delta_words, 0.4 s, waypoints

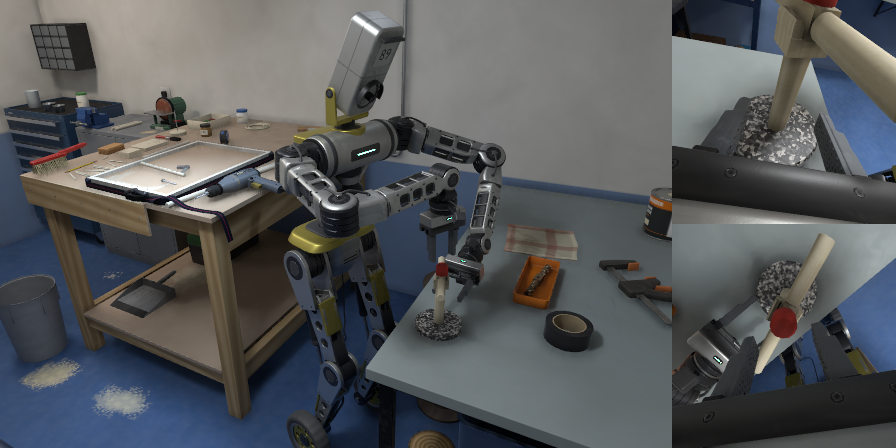R 257 612 1127, 4 100 -2, -88 3 -48, 55. L 289 757 1164, -57 32 -75, -80 0 60, 65. Base. Camera 845, -1 42 91, 100 3 0

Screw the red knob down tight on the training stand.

R left 18 up 56 away 6 tipnear 4 tipright 11 L right 34 up 20 away 46 tipaway 0 open 1 B500500500
